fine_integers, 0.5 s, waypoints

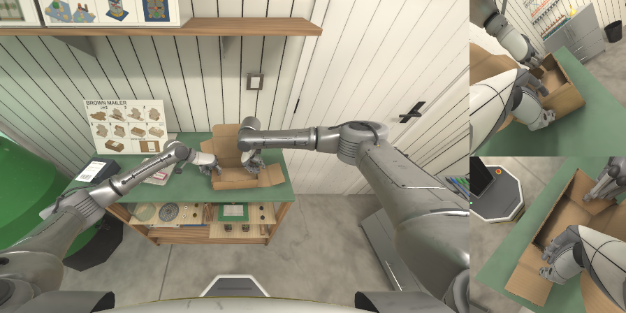R 603 -121 84, -1 -69 -72, -3 72 -69, 14, tips 16 35 134, 25 66 135, 7 66 135, -12 67 132. L 601 105 45, 5 -18 -98, -13 97 -18, 8, tips 17 -37 132, 22 -72 134, 7 -49 66, -11 -46 61. Base. Head 0 48. Camera 127 2 696, 67 0 -74, 0 -100 0
60269,-12079,8450,419,-28969,11653,1424,1605,3541,13428,2453,6602,13548,652,6569,13502,-1163,6694,13177,60118,10503,4469,-2020,30880,-2848,757,1654,-3699,13177,2194,-7241,13358,670,-4911,6616,-1123,-4616,6074,0,0,0,0,8366

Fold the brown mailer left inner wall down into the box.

60269,-12279,8050,478,-28868,11680,1857,1597,3516,13471,2580,7406,13728,668,6569,13541,-1223,7201,13280,59718,10103,2869,-1655,30319,-541,56,1954,-6999,11677,2172,-4397,12250,668,-4842,6737,-1124,-4619,6066,15,-52,-4,1,8363
